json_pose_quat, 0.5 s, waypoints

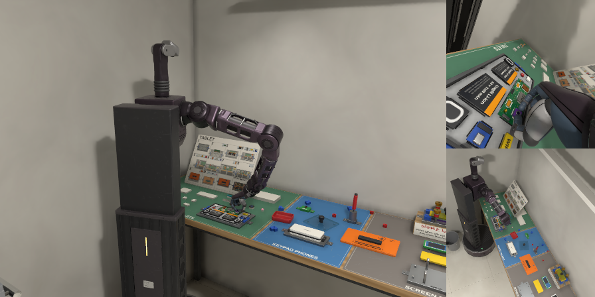R 186 -307 8, 2 4 -100, 38 92 4, 5, tips 15 26 90, 15 48 92, 5 38 53, -9 36 47, -18 35 43. Base. Camera -1351 -612 754, 94 23 -27, 24 -97 1
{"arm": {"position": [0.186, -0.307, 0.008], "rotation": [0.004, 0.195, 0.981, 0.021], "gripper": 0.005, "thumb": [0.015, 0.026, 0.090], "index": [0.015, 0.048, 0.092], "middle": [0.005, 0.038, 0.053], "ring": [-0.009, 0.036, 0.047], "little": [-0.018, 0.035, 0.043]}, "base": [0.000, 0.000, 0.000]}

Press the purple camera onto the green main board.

{"arm": {"rotation": [0.004, 0.194, 0.981, 0.021], "gripper": 0.010, "thumb": [0.015, 0.024, 0.090], "index": [0.014, 0.054, 0.092], "middle": [0.005, 0.038, 0.058], "ring": [-0.009, 0.036, 0.050], "little": [-0.018, 0.033, 0.047]}}
